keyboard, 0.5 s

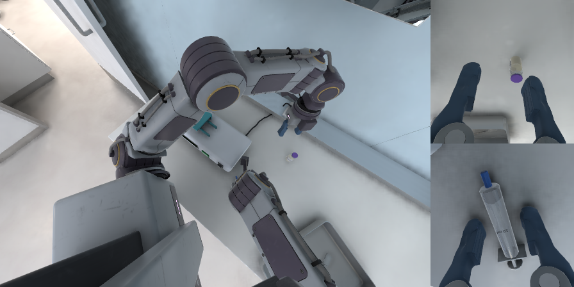R 90 551 34, 0 100 0, 98 0 21, 36. L 248 434 213, 2 99 -16, 99 0 11, 42. Base. Camera 568, 0 93 36, 100 0 0

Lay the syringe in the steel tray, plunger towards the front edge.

R> x23
